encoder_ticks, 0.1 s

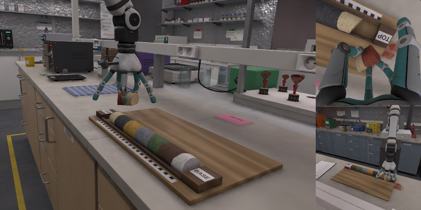R joints -3 51 93 0 36 -44, 631 36 82, 1 0 -100, 68 73 1, 44, tips 0 -32 146, 97 -31 142, 14 24 146, -16 25 145, -94 -31 143. Torso joints 837. Camera 138 -648 275, 66 70 -25, 73 -68 4
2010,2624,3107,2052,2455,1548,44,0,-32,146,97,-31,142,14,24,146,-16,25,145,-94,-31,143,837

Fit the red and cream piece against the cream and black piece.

2012,2599,3158,2049,2430,1799,29,0,-9,135,92,-29,145,9,2,136,-13,11,140,-89,-29,145,838
